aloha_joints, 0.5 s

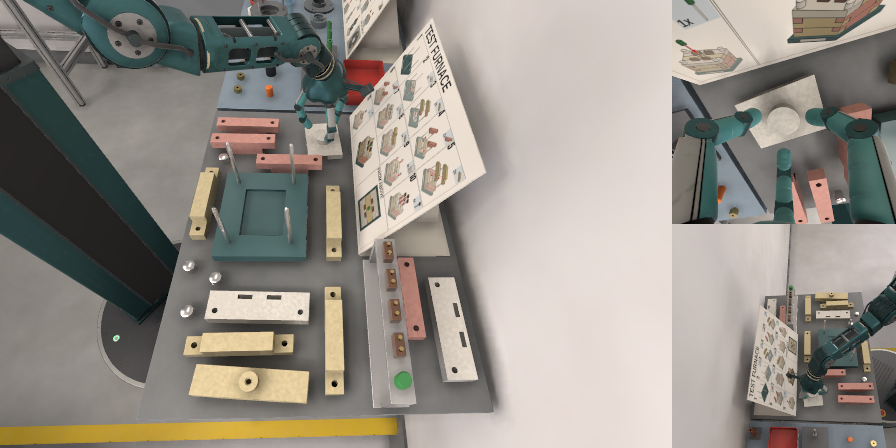R joints -68 28 49 13 -39 161, 253 478 58, 0 0 -100, -17 -99 0, 57, tips 0 -37 153, 32 18 153, -32 18 153. Torso joints 811. Base. Camera 602 -37 605, -26 47 -85, 83 56 5
[-1.194, 0.489, 0.859, 0.220, -0.673, 2.808, 0.39, 0.000, -0.037, 0.153, 0.032, 0.018, 0.153, -0.032, 0.018, 0.153, 0.811, 0.000, 0.000, 0.000]

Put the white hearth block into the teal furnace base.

[-1.197, 0.534, 0.693, 0.254, -0.553, 2.763, 0.39, 0.000, -0.037, 0.152, 0.032, 0.019, 0.153, -0.032, 0.019, 0.153, 0.811, 0.000, 0.000, 0.000]
